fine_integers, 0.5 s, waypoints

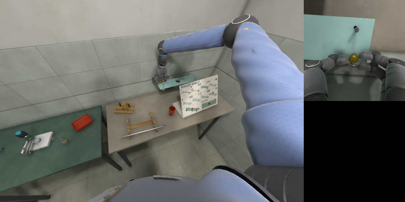R 954 -212 160, 11 2 -99, -20 98 -1, 29, tips 0 -27 158, 15 25 160, -15 25 160. Base. Camera 138 -16 789, 67 -9 -74, -14 -99 0
95423,-21153,16049,-3081,30118,91,2932,0,-2693,15819,1517,2483,15989,-1517,2495,15987,0,0,0

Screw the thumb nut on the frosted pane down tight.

95496,-21241,16032,-6864,29605,341,3150,0,-2775,15790,1517,2722,16011,-1517,2598,15982,-13,0,-7
